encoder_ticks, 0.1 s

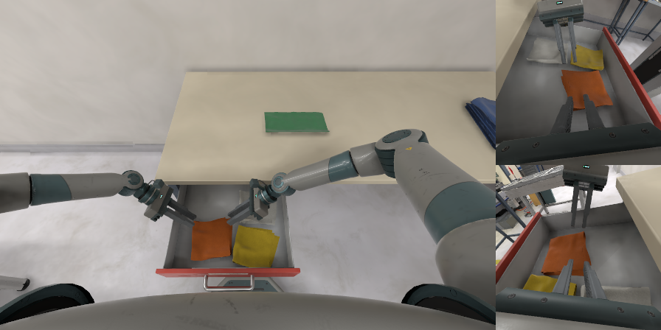R joints 64 22 -123 91 136 -15 115, 417 66 728, -22 73 -65, 94 0 -33, 26. L joints 56 55 -107 94 127 -41 102, 404 219 738, -24 -68 -70, -94 0 33, 26. Torso joints 796. Base. Head 0 55. Camera 128 2 1510, 57 0 -82, 0 -100 0
2781,2299,650,3079,3595,1872,3360,26,2687,2670,833,3115,3492,1584,3203,26,796,0,0,2048,2048,2673

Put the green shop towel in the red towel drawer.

2855,2333,598,3168,3570,1933,3384,29,2720,2726,840,3172,3465,1588,3209,29,796,0,0,2048,2048,2673
